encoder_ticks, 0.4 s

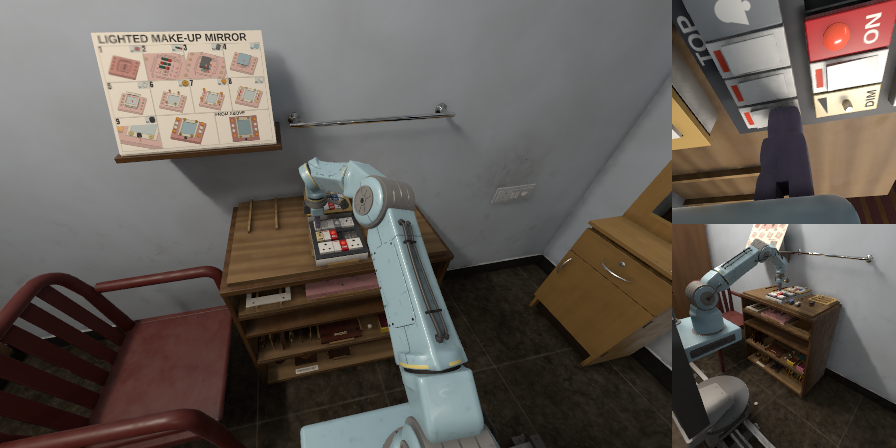R joints 3 58 27 59 -47 80 -92, 720 102 857, 1 0 -100, -100 -2 -1, 0. Torso joints 439. Base. Head -11 40. Camera 22 169 1436, 76 -14 -64, -19 -98 0
2080,2708,2354,2718,1511,2957,1002,0,439,0,0,2048,1926,2500

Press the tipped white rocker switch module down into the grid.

2079,2731,2351,2719,1513,2934,1012,0,437,0,0,2048,1925,2500
